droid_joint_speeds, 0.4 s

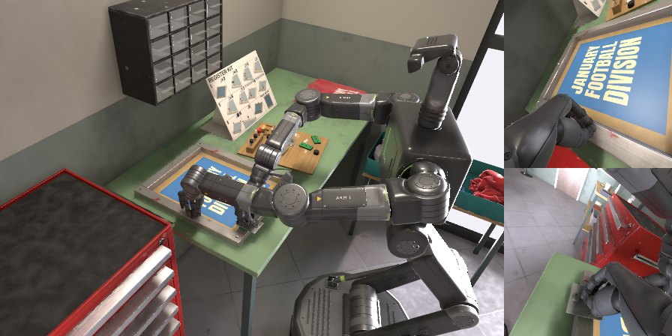R joints 82 15 -97 86 74 -42 23, 463 103 58, -12 8 -99, 56 83 0, 0, tips 11 46 122, 20 46 122, 4 57 125, -13 53 121, -28 53 110. L joints 76 6 -66 26 82 -65 -48, 654 96 40, -7 15 -99, -49 85 16, 0, tips 12 -44 123, 21 -45 123, 5 -48 124, -12 -51 122, -28 -88 110. Torso joints 288. Base. Camera 336 986 975, 12 -78 -61, -98 -19 5

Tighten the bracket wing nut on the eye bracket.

[-0.09, -0.09, 0.05, 0.24, -0.97, -0.54, 1.57, 1.00, 0.000, 0.000, 0.000, 0.000, 0.000, 0.000, 0.000, 0.000, 0.000, 0.000, 0.000, 0.000, 0.000, 0.000, 0.000, 0.00, 0.00, 0.00, 0.00, 0.00, 0.00, 0.00, 0.99, 0.000, 0.000, 0.000, 0.000, 0.000, 0.000, 0.000, 0.000, 0.000, 0.000, 0.000, 0.000, 0.000, 0.000, 0.000, 0.000, 0.000, 0.000, 0.000]
